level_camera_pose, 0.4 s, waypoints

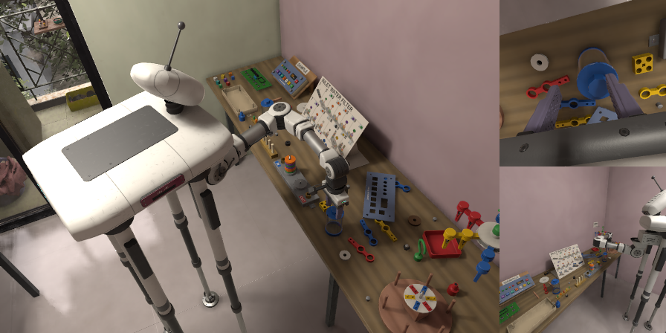R 207 1164 917, 1 100 1, -39 -1 92, 58. Base. Camera 1334, -7 70 71, 100 10 0
R552791479501600501461499592058 B500500500

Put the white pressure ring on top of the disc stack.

R561801457501600501461500592058
